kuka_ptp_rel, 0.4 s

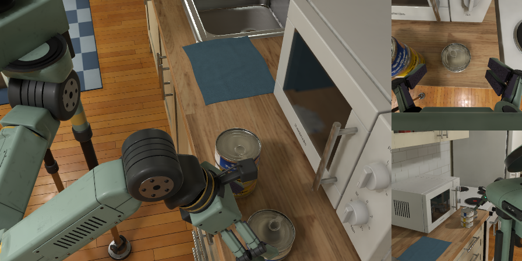R joints 67 78 -56 117 -86 87 0, 716 -14 85, 42 46 -79, 73 -68 -1, 120. Torso joints 618. Camera 834 -359 664, -38 58 -72, 84 55 0

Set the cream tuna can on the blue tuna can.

PTP_REL {A1 -0.55, A2 -1.06, A3 -1.18, A4 -1.02, A5 -0.20, A6 -0.59, A7 -2.32}
